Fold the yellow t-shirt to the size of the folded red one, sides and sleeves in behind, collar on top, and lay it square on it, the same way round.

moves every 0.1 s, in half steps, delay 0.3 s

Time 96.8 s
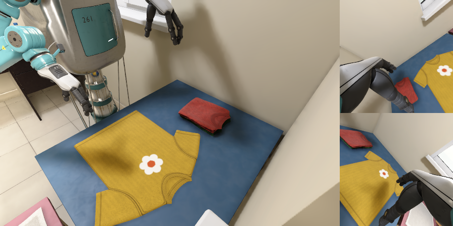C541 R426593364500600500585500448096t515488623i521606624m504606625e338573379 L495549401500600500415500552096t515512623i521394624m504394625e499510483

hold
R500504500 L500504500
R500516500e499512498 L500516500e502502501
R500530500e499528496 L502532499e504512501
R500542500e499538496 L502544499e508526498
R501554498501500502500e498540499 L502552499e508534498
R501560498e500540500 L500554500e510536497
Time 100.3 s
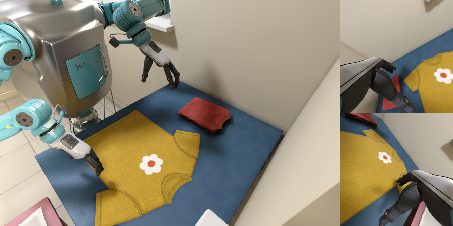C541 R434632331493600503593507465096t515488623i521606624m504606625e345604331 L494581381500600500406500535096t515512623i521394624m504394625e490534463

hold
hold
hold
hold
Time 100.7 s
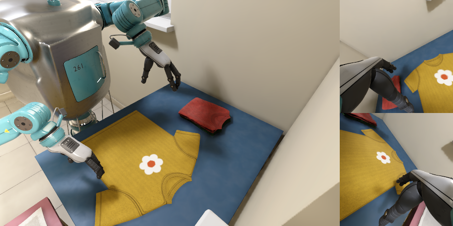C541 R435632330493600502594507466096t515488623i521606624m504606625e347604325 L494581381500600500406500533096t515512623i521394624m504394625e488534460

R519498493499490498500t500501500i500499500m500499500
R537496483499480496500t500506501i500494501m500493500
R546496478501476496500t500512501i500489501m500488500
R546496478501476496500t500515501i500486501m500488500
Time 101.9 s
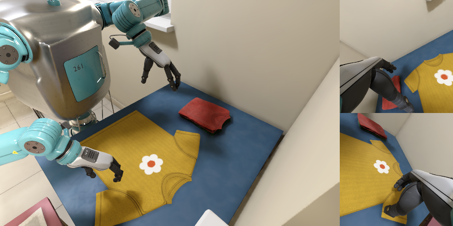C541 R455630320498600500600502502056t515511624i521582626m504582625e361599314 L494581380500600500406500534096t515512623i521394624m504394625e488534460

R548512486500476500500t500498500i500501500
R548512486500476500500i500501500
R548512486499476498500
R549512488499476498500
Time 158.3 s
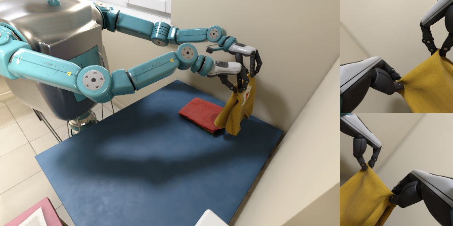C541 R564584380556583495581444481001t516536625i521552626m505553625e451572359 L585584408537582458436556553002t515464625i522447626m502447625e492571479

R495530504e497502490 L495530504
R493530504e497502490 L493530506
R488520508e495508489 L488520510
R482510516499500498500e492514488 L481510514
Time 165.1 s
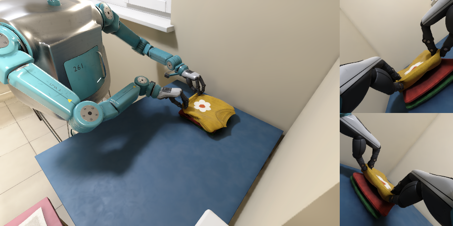C541 R521631413559581495579441481001t516536625i521552626m505553625e433604359 L543631441539581456437559551002t515464625i522447626m502447625e457603526

R495510504 L495510504
R495510506 L495510504
R497510505 L497512503
R499508502 L499510502
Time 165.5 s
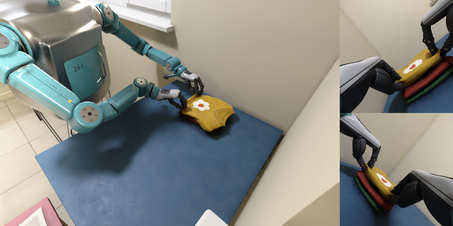C541 R520634414559581495579441481001t516536625i521552626m505553625e432605360 L541633442539581456437559551002t515464625i522447626m502447625e456603526

R498504501500498500500
R500504500
hold
Rt503535483i497474487 L498504501i496527487
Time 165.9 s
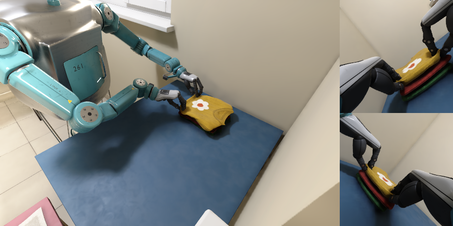C541 R519635415559580495579441481001t516536625i521552626m505552624e432605360 L541635443540580456438559551002t515464625i522447626m502447625e456604526

R500498500t502524490i498485493m499498498 L500500500t503475489i498516492m502503497
R500494500t500501497i500507500m499512500 L500496500t500499498i499495499m501489500
R500494500t499484500i500520500m499516501 L500494500t499516500i499480499m501481500
R500494500t500480500i501520500m500520501 L500494500t499520500i498480499m501484500
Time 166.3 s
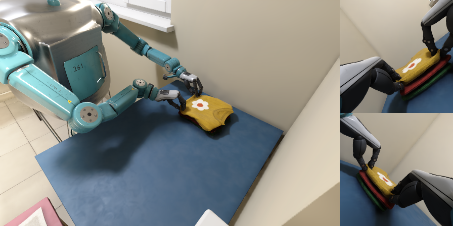C541 R519635415559580495579441482001t516536625i521552626m505552624e431605360 L541635443540580456437559551002t515464625i522447626m502447625e456604526

R500494500t500482501i501518499m500514501 L500492500t500519500i499481498m501487500
R500494500t500492500i500508499m500507500e506492498 Lt500508500i499493500m500494501
R500494500t500498500i500502499 L499496502t500501500
R500494500 L499496502m500500501
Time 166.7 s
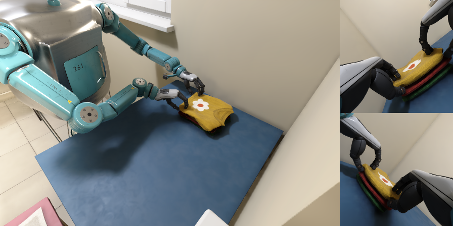C541 R519634415559581495579441482038t515520624i521573626m504574625e432605359 L540633443539581456437558551039t515481624i521426625m504427625e456603527

R498496501 L500494500i500501500m500501500
R498496501 L500494500
R500496500 L500494500
R501496502 L498496501
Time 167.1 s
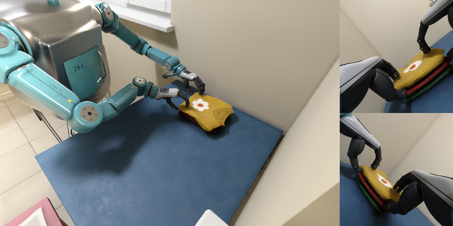C541 R519632415559581495579441482042t515518624i521575625m504575625e432604359 L540633443539581456437558551043t515482624i521424626m504424626e455603527

R501496502 L498496501
R499494502 L498494501
R497486503501500502500 L497486503502500501500
R495478504502500506500 L495478504503500503500
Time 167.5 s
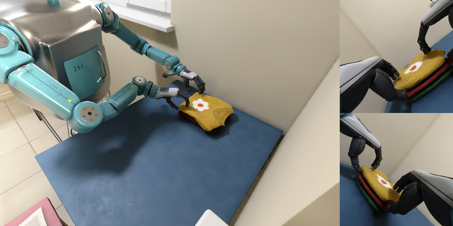C541 R519632415559581495579441482042t515518624i521575625m504575625e433604359 L540631443539581456437559551042t515482624i521425625m504425626e455603527

R495474504502500506500 L495474504504500505500
R495472504502500506500 L495474506504500505500
R495472504502500506500 L495472504504500505500
R495472504502500508500 L495472504506500505500
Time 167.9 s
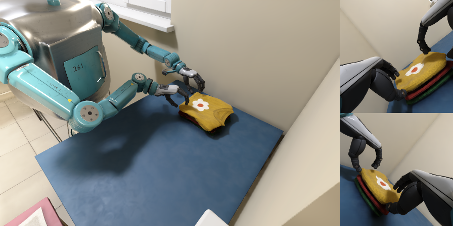C541 R518628416557582496580443481042t515518624i521575625m504575625e433603359 L539628444538582457436557552042t515482624i521425625m504425626e455602528

R495466497503500510500e515484494 L498466499506500507500
R495460489501500512500 L498460492507500510500
R495458483502500514500 L499458488510500512500
R495456483504500515500 L499456488510502512500
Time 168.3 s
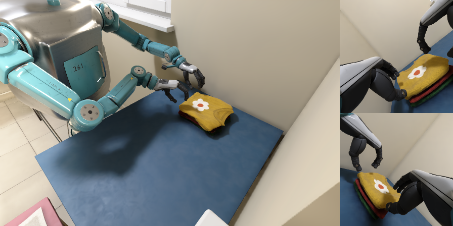C541 R517622416553585497583448481042t515518624i521575625m504575625e434602359 L538622445535585460434552554042t515482624i521425625m504425626e457599530

R495456483504500515500 L499456488510502512500
R493458483503500516500 L499456488510500514500
R495458483503502516500 L499456488510500514500
R495456483504502515500e517472493 L497456488512500511500
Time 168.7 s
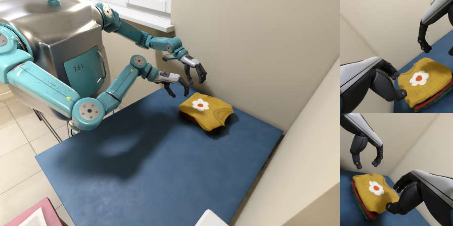C541 R515613413544590499588457479042t515518624i521575625m504575625e437598356 L537613442527590466430543558042t515482624i521425625m504425626e463595529

R495456483504500515500 L499458488510500512500
R493456483503500516500 L499458488510500512500
R494458485503500516500 L499458490510500512500
R502504501499500498500 L501502502500500500500
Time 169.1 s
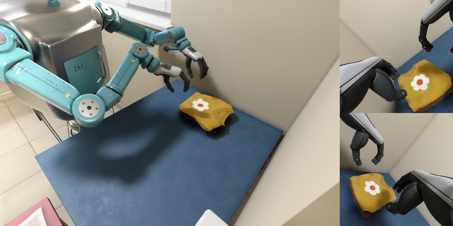C541 R514604410533594502592468478042t515518624i521575625m504575625e440593354 L537604440519595473427532560042t515482624i521425625m504425626e470590525

hold
R501514504
hold
hold
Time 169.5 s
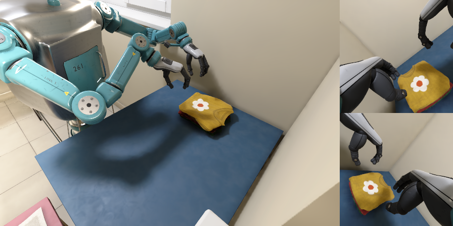C541 R513601408529596502594473478042t515518624i521575625m504575625e442589354 L536601439516596475426528561042t515482624i521425625m504425626e473588523

hold
Le497516488
Le492538471
L499502498e488550460
Le489548455
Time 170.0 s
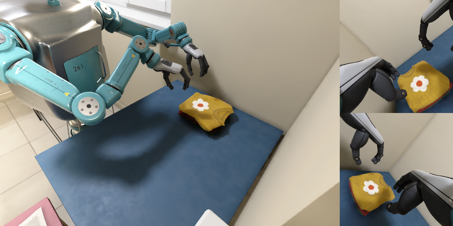C541 R513601408529596502593472478042t515518624i521575625m504575625e442590354 L536601440516596475426528561042t515482624i521425625m504425626e474588523

Le488546451
Le490536457
hold
hold
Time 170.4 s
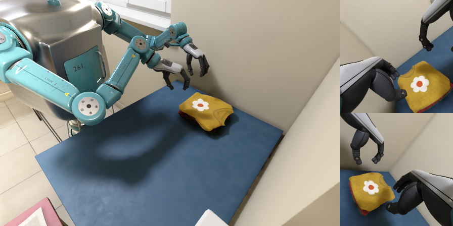C541 R513601408529596502593472478042t515518624i521575625m504575625e442590354 L536601439516596475426528561042t515482624i521425625m504425626e471597515

hold
R512512484502500499500t500503500i500498500m500498500 L513512494499500498500t500498500i500503500m500503500
R524524468t500509500i500492500m500492500 L526522488499498496500t500492500i500509500m500509500
R528530461502502501500t500503500i500499500m500499500 L529526485t500489500i500512500m500513500
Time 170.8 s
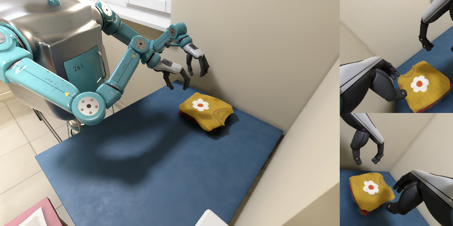C541 R513601408529596502593472478042t515518624i521575625m504575625e442590354 L536601439516596475426528561042t515482624i521425625m504425626e470602510

R528530461504502501500t501513498i500492499m500496499 L530526487499498496500t500489500i500513500m500513500
R529528463t500502500i500497500m500496500 L530526489498498494500t500490500i500506500m500506500
R529528463504500499500t500502500i500496500m500496500 L530526487t500497500i500505500m500504500
R529528463504502499500t499500501i500497501m500496501e492502479 L532526487499498496500t500497500
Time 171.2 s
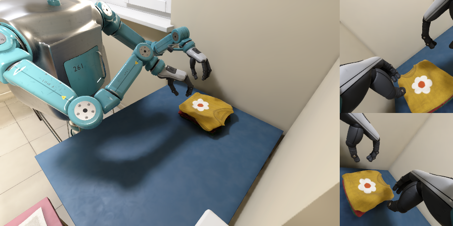C541 R519607401529596504593473476031t516525624i521570625m504571625e439592350 L542606437518595475426530560020t515472624i521436626m504437626e470603507

R528528461t500506499i500496499m500498500 L532526487498498494500t500499499i500503499m500502499
R529528463504502499500t502520494i499487496m500494498 L530526487498498494500t500492498i500507498m500504499
R529528463t500501500i500499500m500499500 L530524487499498496500t499500500i500501500m500501500
R529530463504500499500t500505499i500496499m500497499 L530526487499498496500t500496499i500503499m500502499
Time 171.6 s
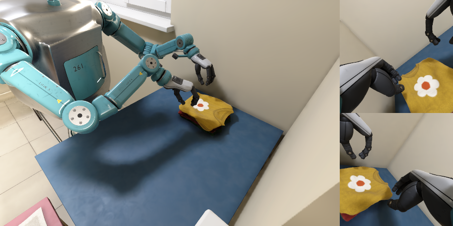C541 R524612394529595506593473475023t515528624i521566625m504566625e438593347 L548611434521594474426532559011t515467624i521441626m504441626e471604504

R529528463t499490503i501506502m500502501 L530526487499498496500t500502501i500497501m500498500
R527528463501502498500t499493502m500501501 L530526487499498496500t500501501
R525526464503502497500 L528524488499498496500
R518528476 L519524493499498496500
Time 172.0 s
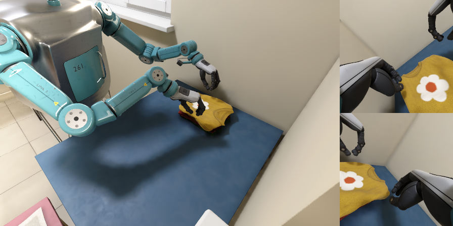C541 R530618386530595508593473474010t516537622i521559624m504563624e436594344 L555617432524593474426535558004t515463623i521445624m504443625e472604500

R511528488 L511522495
R506526498 L506522498
R505526496 L506520498
R505528496 L505522496
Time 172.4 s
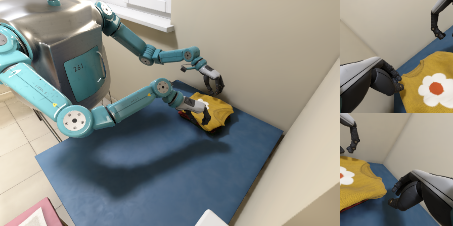C541 R535624380531595509592473473020t515530624i521564625m504565626e435594343 L560622429526593473427537557008t515465624i521442625m504441625e473605496

R505528496 L505522496
R506526498 L506522498
R508526498e504498505 L506520498
R507526496 L505520496
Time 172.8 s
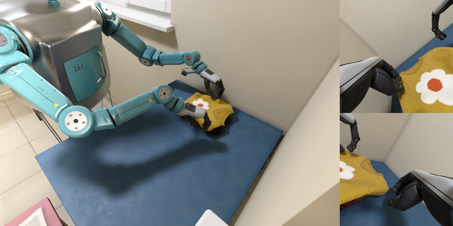C541 R536630379531595509592473473020t515529624i521564625m504565626e435596345 L561627429527593473427537557008t515465624i521442626m504441625e472605495

R505524494 L505518496
R501516498 L504512499
hold
hold
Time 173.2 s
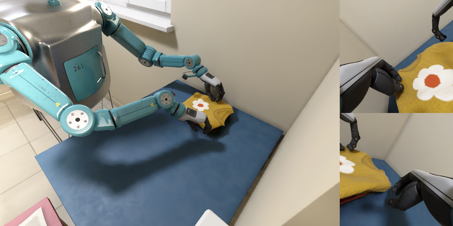C541 R538636378531595509592473473020t515529624i521564625m504565626e435596346 L563632428527593473427537557008t515465624i521442626m504441625e472605493

hold
hold
hold
R501500498
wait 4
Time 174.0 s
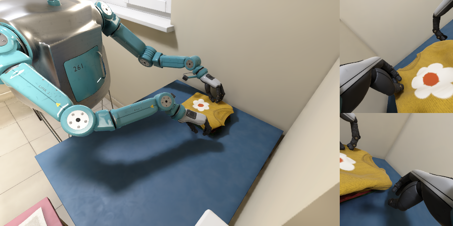C541 R538637378531595509592472473020t515529624i521564625m504565626e435597347 L563632428527593473427537557008t515465624i521442626m504441625e472605493

hold
R499506502502500506500 L500502500
R497512505503500512500 L500504500
R498512507504500513500
R498510507504500513500 L500504500
R503504510
